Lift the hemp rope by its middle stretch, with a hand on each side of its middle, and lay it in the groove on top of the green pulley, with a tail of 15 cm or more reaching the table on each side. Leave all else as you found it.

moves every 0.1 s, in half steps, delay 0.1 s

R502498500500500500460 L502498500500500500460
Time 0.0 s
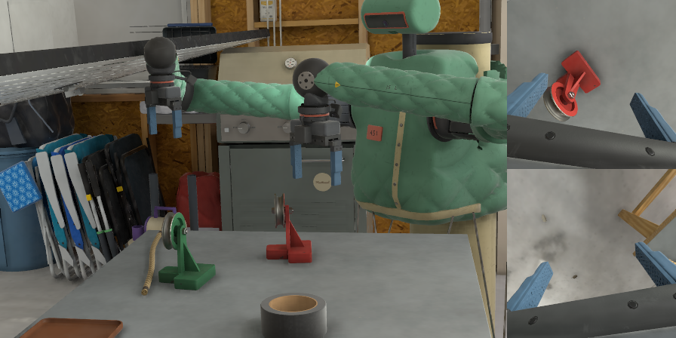C510 R439571787500600500562500421110e443552908 L531583675500600500562500422110e647545630

R502500492500506500460 L494494500500506500460
R503504480500516500460 L482490497500516500460
R503512460500530498460 L462488493502530500460
R502518440498544498466 L444488488504544502468
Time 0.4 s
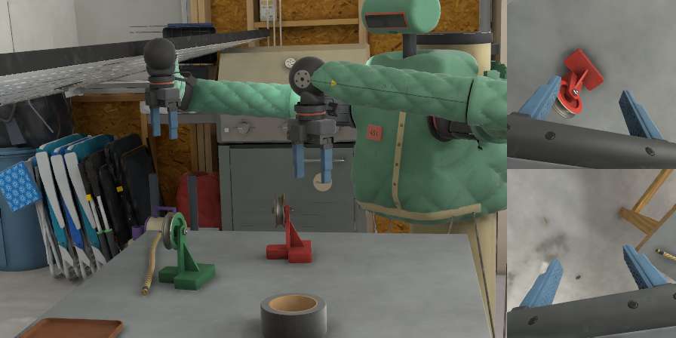C510 R439572784500600500555500417069e443552906 L528582675500600500555500417067e645545630

R500524424498554498500 L428488484504554502500
R503526418498560496500 L422492484504560502500e422504506
R503526418498562496500 L420498486502562502500e420506507
R503526420498560498500 L422502486502562502500e420510509
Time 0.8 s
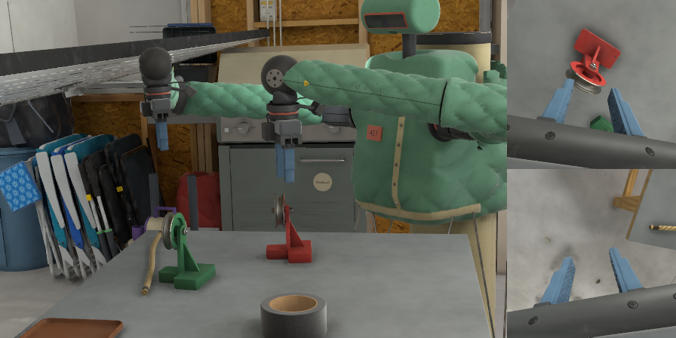C510 R439578768503600499517498402046e439553893 L512581671500600504518504402046e633546630

R503526418496560498500 L422508486502562502500e420514511
R503528418496560498500 L422512486504562502500e420518513
R503528418498562498500 L422518486504562502500e421518516
R503526418498562496500 L422520484502562502500
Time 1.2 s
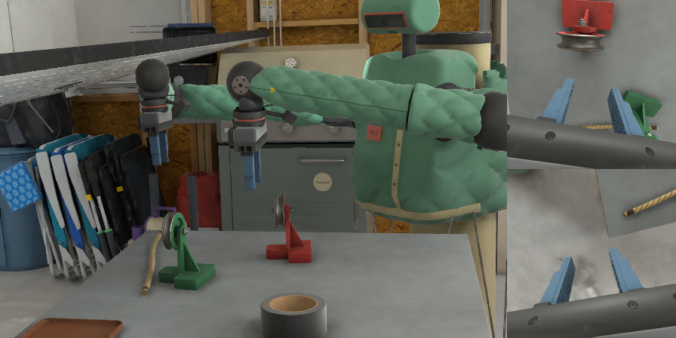C510 R439584751504600496473497404046e436554878 L495583668502600506472507404046e617547633

R503528416496562496500 L422522484502562504500
R501530418496560498500e496508424 L424524486504562504500
R501532418498562498500e499508420 L424528486504564502500
R501528420498562498500 L428530486502562502500e415516531
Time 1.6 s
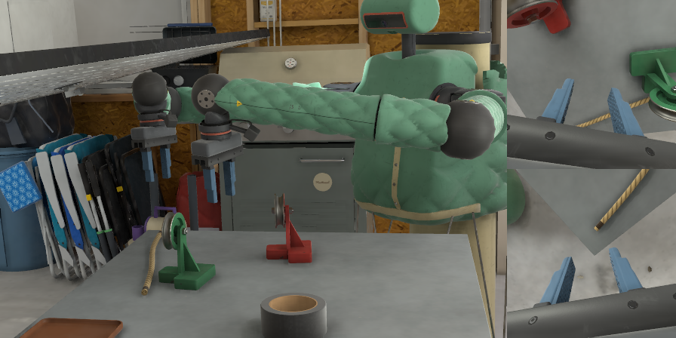C510 R439591732504600493433498426046e434556863 L478589664504600508432509428046e602551636

R501528420498560498500 L430532486502560504500
R503528420496560498500 L430532486502560504500
R503536418496562498500 L428540486502562502500
R498536422498562498500 L430540486502562502500
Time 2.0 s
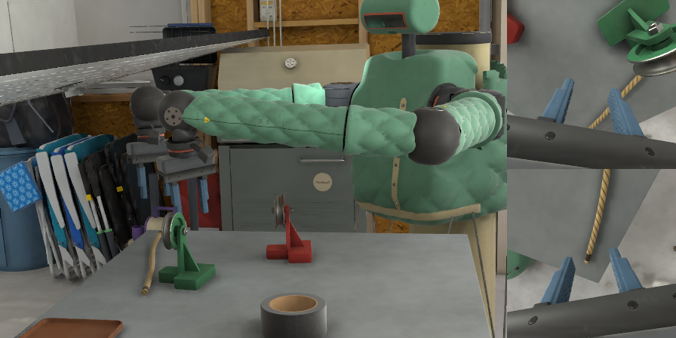C510 R439598715503599490407499463046e435557848 L462597661507599509407509465046e587554642

R500538424498550498500 L434542486502550502500e419522545
R502538424498532498500 L436546486502532502500e422522548
R502538436498514500500 L446544488500514504500
R502538448 L458542493498504502500
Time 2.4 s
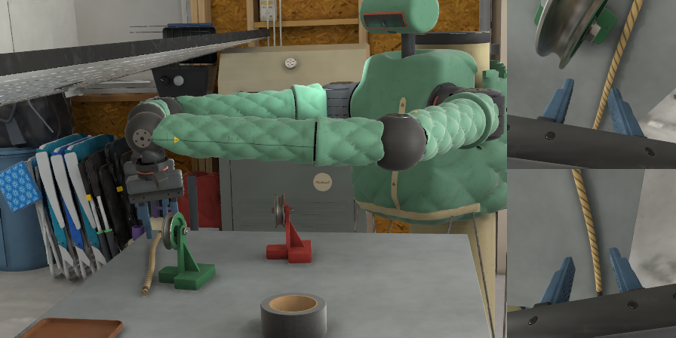C510 R439607698502599489400501494046e437560833 L448607658509599509400509496046e572557650

R501530464 L470534493
R503524480 L484526498
R502514494 L496514498
hold
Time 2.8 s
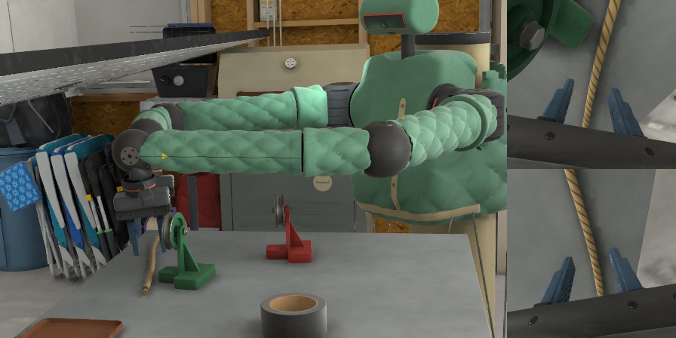C510 R439614692501599489400501494046e439564825 L442614656509599508400509497046e565561655

hold
hold
R500498500 L502498502
hold
hold
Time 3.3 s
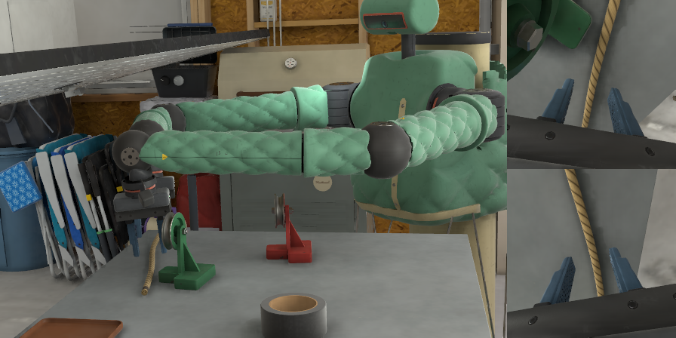C510 R439614692501599488400501494046e439564825 L442614656508599508400508497046e565562655

L504494502
hold
hold
hold
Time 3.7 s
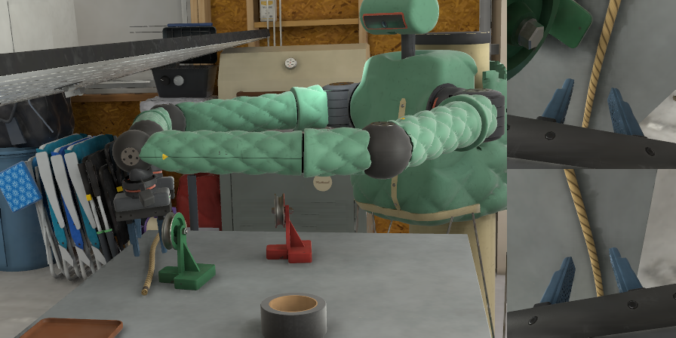C510 R439614691501599488400501494046e439564825 L442614656508599508400508497046e566562655

R502508502500500500487 L502508502500500500487
R502518502 L502520502
R502528500 L502530502
R502530500 L502530500
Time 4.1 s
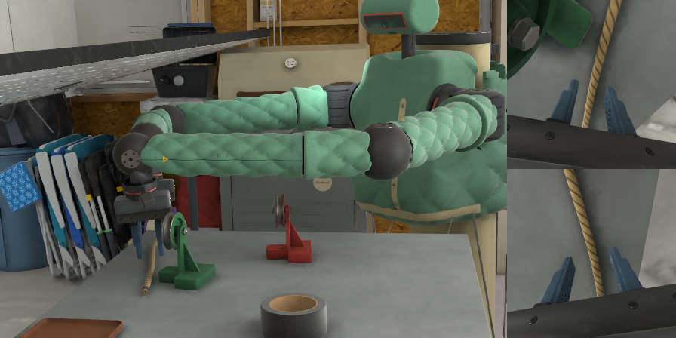C510 R439617692501599488400501494038e439566825 L442616657508599508400509497033e565563655

R502526500 L502526502
R502518502 L502518502
L502506502
hold
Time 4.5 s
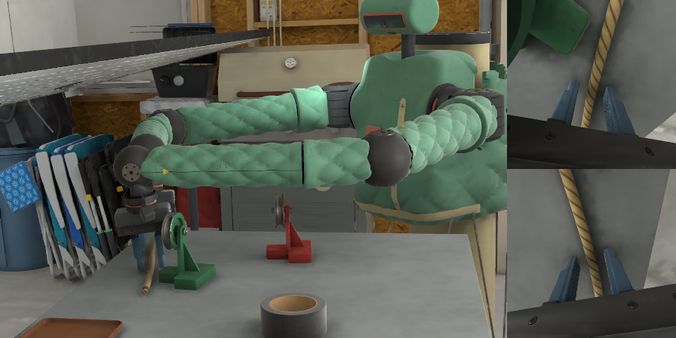C510 R439623691501599488400501494033e439568825 L442622657508599508400509497033e565566655

R502496500 L502496500
hold
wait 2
R504496502
R504494502
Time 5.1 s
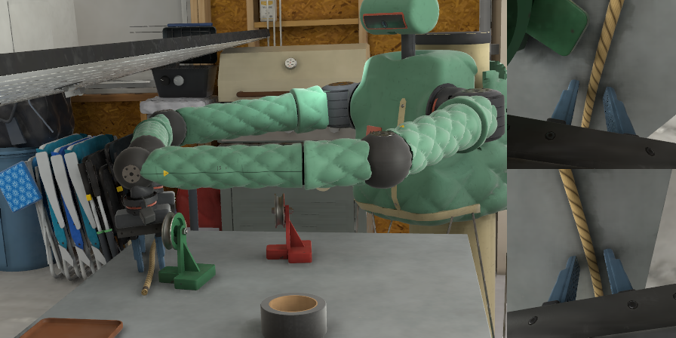C510 R439623691501599488400501494033e439569825 L442623656508599508400509497033e565567655

hold
hold
hold
R502496500500500500467 L502496502500500502467
Le484502511
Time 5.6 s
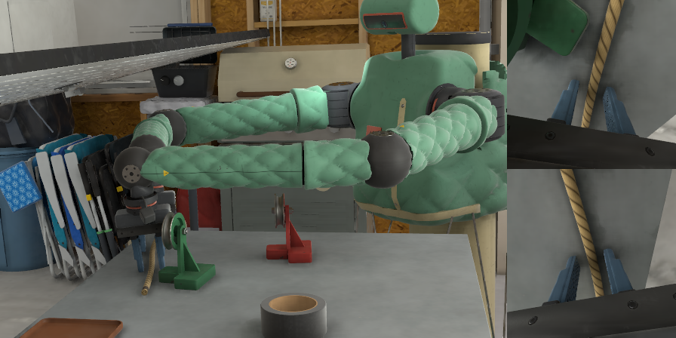C510 R439623692501599488400501494033e439569825 L442623656508599508400509497033e565567655

L504498500500500500500
L502496500
hold
hold
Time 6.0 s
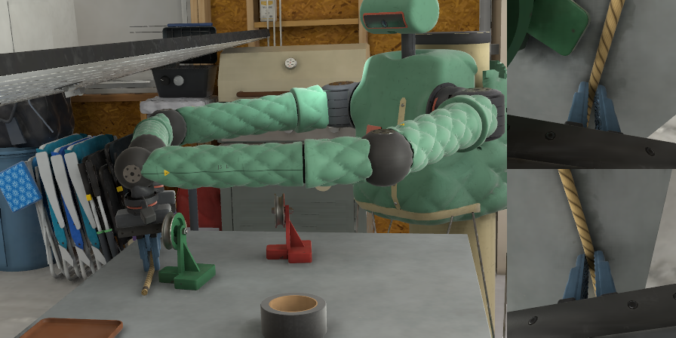C510 R439623691501599488400501494010e439568825 L442623657508599508400508497010e566566654

R502490502 L502488500
R502474500 L502474500
R500452496500502500500 L500452494
R500430486500504502500 L496432486500504502500
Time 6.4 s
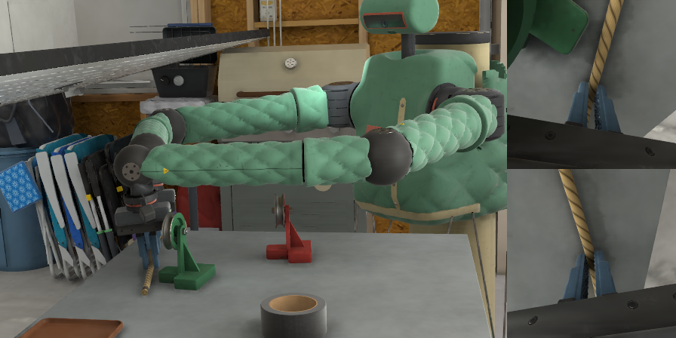C510 R439621691501599488400501494010e439567825 L442621656508599508400508497010e566565654

R503416476498510504500 L493416474502510504500
R509412464498516506500e509488470 L487414464504516506500e469466523
R517418453498524506500 L483416453506522510500
R524424443498528508500e526452427 L484424447506526512500
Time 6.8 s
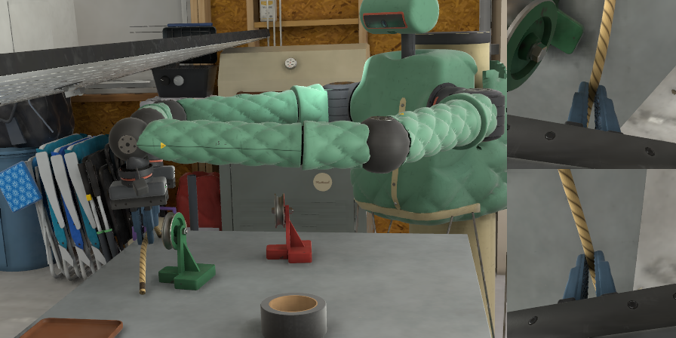C510 R439605686498599487400499501010e440561820 L440605651506599509400505503010e564557656

R530430437496530510500 L492432444508528512500e471480525
R538434435496530510500e532464425 L502438444508528512500
R546446433496524506500e537482419 L514442444506522512500
R554462434496518506500 L530462441504518508500
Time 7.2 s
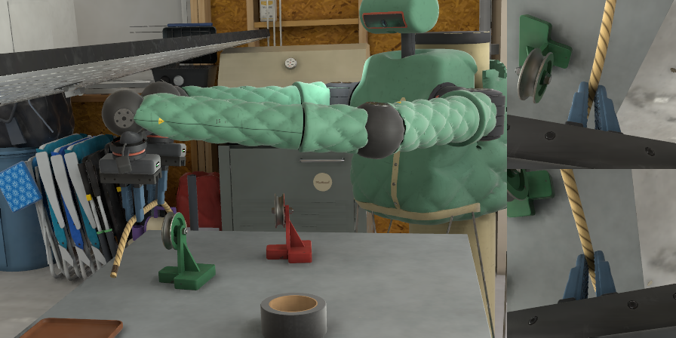C510 R445590673490598486403493523010e445550807 L438590639499599514403496523010e563550657

R556466436498512504500 L542468443502512504500
R560476444498506502500 L552474448
R553486460 L549484462e518500489
R537490475 L539492477500500500500
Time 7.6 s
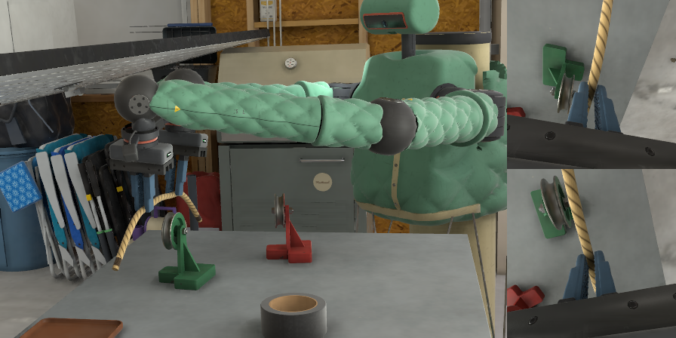C510 R457584660486598486406491532010e453545793 L446584627497599516406492532010e569549653

R520494491 L522494491
R508498498
hold
hold
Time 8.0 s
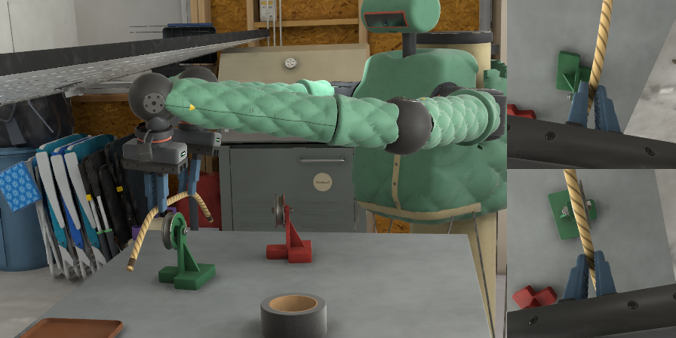C510 R462583656486598485406491532010e455544789 L451583623497599516406491532010e574549649

hold
hold
L502494504
R498494506 L500494506
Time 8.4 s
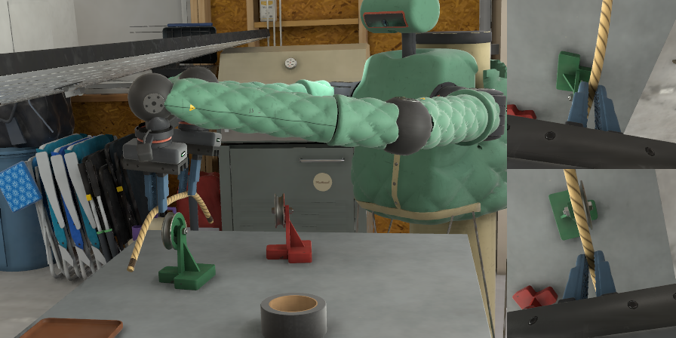C510 R463583655486598485406491532010e455544789 L451583623497599516406492532010e574549649

L500494508
hold
hold
hold
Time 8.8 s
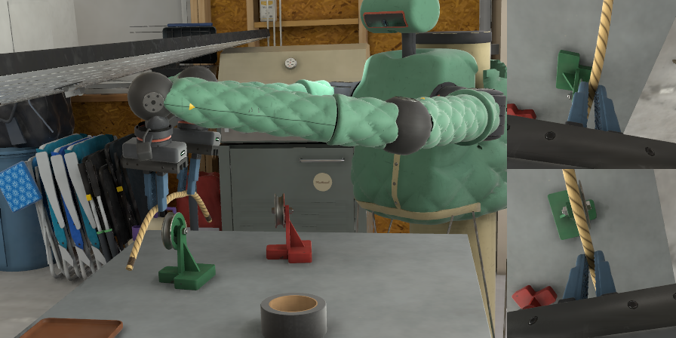C510 R462583656486598485406491532010e455544790 L451583623497599516406492532010e574549649

hold
L500496504
hold
R500496504
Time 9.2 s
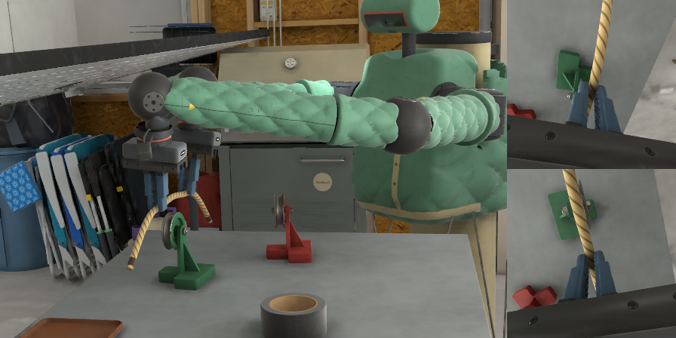C510 R462583656486598485406491532010e455544789 L451583623497599516406492532010e574549650

hold
hold
hold
hold
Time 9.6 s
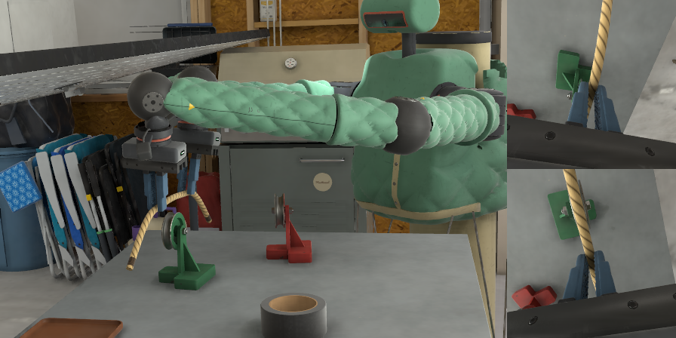C510 R462583656486598485406491532010e455544790 L451583623497599516406492532010e574549650

hold
hold
hold
R502506502498500500500 L502506504502500500500
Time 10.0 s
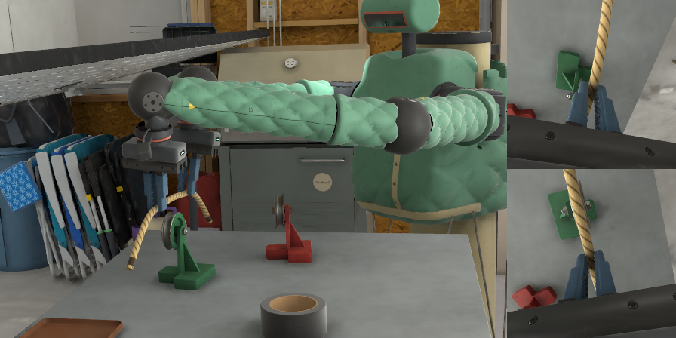C510 R462583656486598485406491532010e455544790 L451583623497599516406492532010e574549650

R502514502496500502500 L502514504504500498500
R500524502490498504500 L502524504510500496500
R498528502484498505500 L500528506514502494500
R498532500478498507500 L502532506518502495500
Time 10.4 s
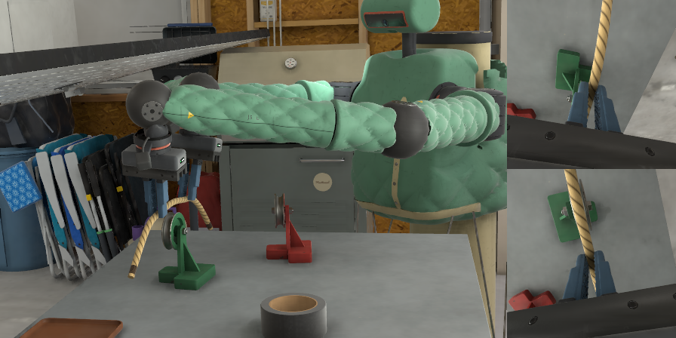C510 R462587656484597480406491532010e454546791 L451587623498598522406492532010e573551650

R498530498476498507500 L502528508520502493500
R500528498476498507500 L506528508520502493500
R500524498480498507500 L504526512518502493500
R500516498484498505500 L506516508514500494500
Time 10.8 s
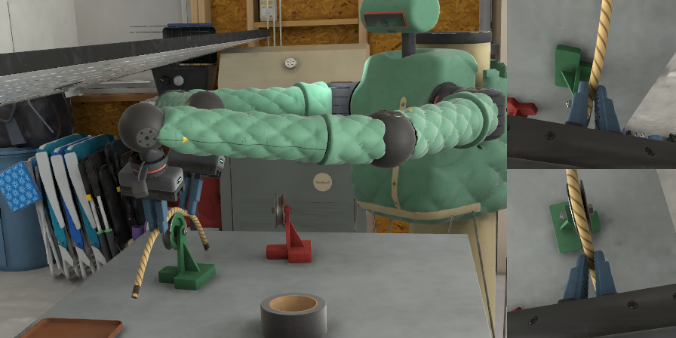C510 R462594655479591464406491532010e449552798 L451594624504593535406492532010e567556654

R500508498490498504500 L504510508508500498500
L504504506504500500500
R502498502498500500500
L502496504
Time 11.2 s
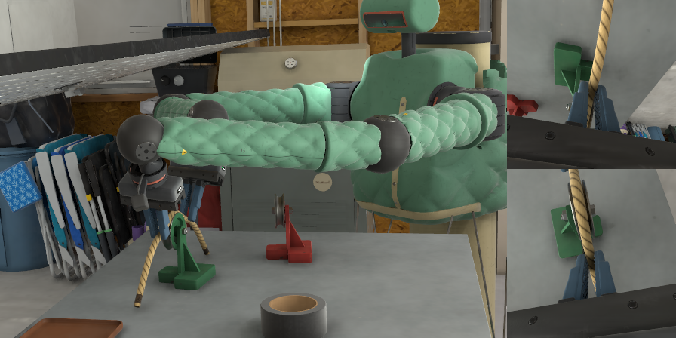C510 R462596654478588459406491532010e448555801 L452597625505591541406491532010e565558655

hold
R500498502
hold
hold
R500498502 L504498502
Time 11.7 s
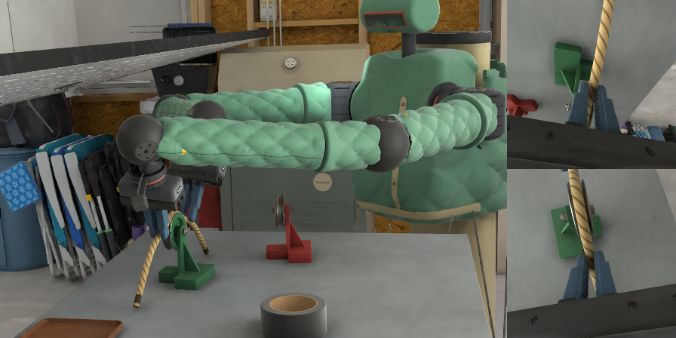C510 R462597654478588458406491532010e448556801 L452596625505591541406491532010e564558655

hold
R502498502
R502498502
hold
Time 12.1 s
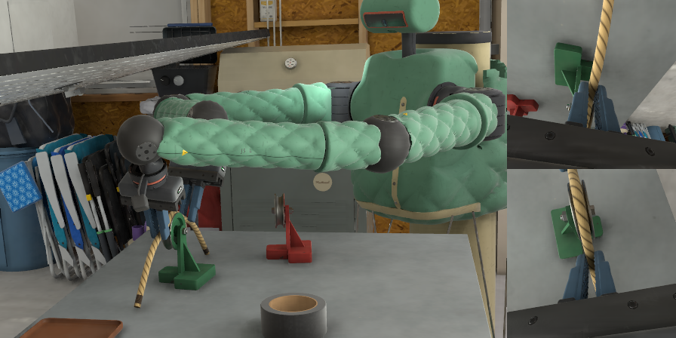C510 R462597654478588458406491532010e448556801 L452597624505591541406491532010e565558655

R500498502500500500539 L502496504498500500540
hold
hold
hold
hold
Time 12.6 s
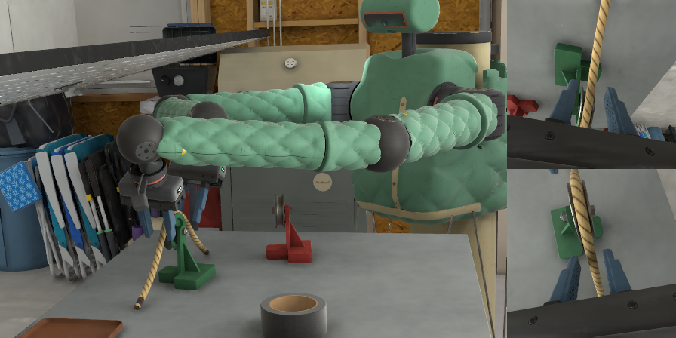C510 R462597654478588458406491532042e448556801 L452596624505591541406491532046e565558655

hold
R502486504502500500500 L502486504
R504468504504500498500 L504468502496500500500
R512444502506500498500 L510446498492500502500
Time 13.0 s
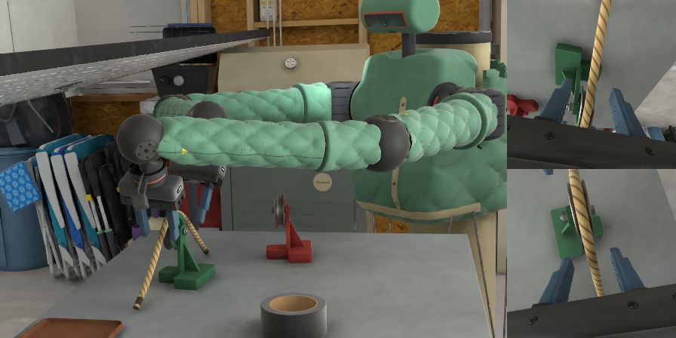C510 R462596654478588459406491532049e448555801 L452596624505591541406491532050e564558655

R522424503510500496500 L518424493490500504500e492460510
R536414501512500496500 L530414485490500506500e504454498
R544420499512500496500 L541416479488500506500
R548430496510500496500 L543434477490500504500
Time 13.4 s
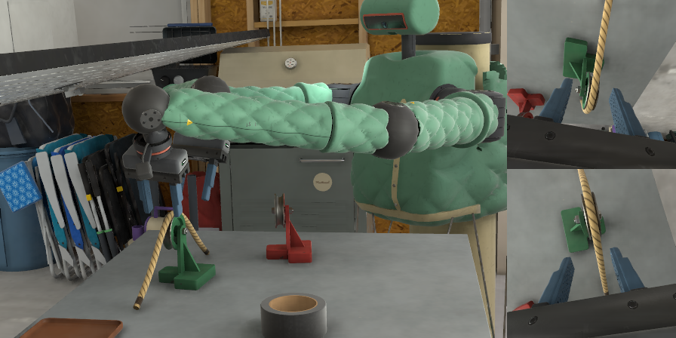C510 R466583654480591465405491531049e451548796 L455582622503594535406492532050e570550652

R540456497508500496500 L535456481492500502500
R526474499506500498500 L520474491
R508488502 L508488500498500500500
R502494504
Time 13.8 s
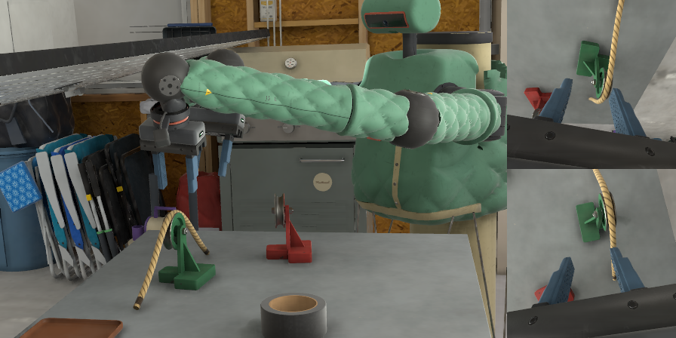C510 R474573653482594471405491531049e455541791 L462572617501596529406492533050e577545648

hold
hold
R502496502
R502496502 L502496504
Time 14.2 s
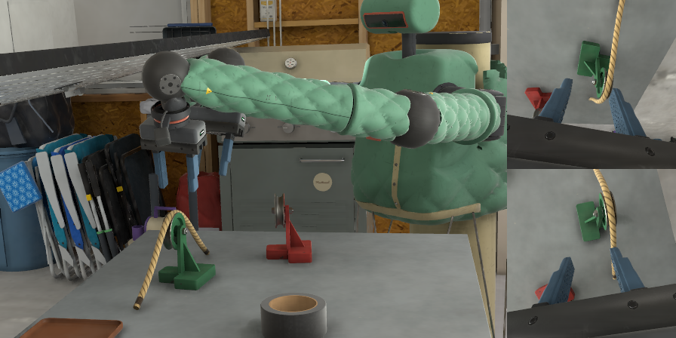C510 R474572653482594471405491531049e455540791 L462572617502596529406492533050e578545648

hold
R502494504
L502496504
hold
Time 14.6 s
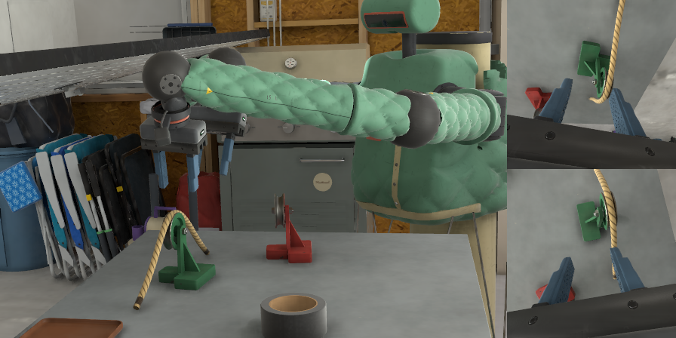C510 R475572653482594471405491531049e455540791 L462572617502596529406492533050e578545648

hold
hold
hold
hold
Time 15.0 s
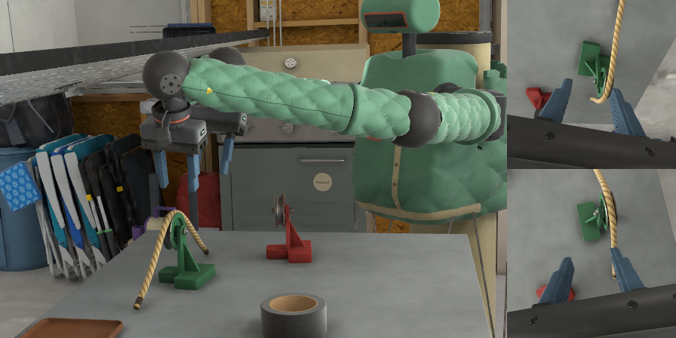C510 R475572653482594471405491531049e455540791 L463572617502596529406492533050e578545648

hold
hold
hold
hold
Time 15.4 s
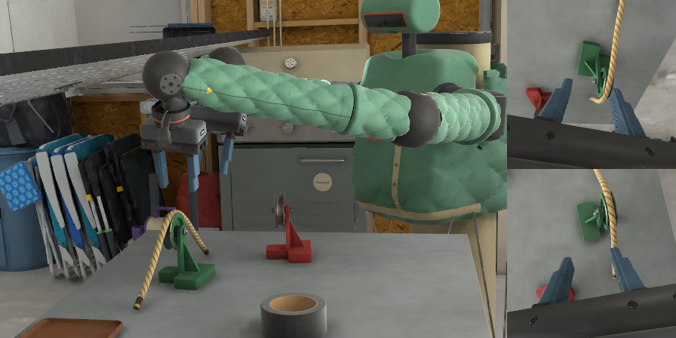C510 R475572653482594471405491531049e455540791 L463572617502596529406492533050e578545648

done
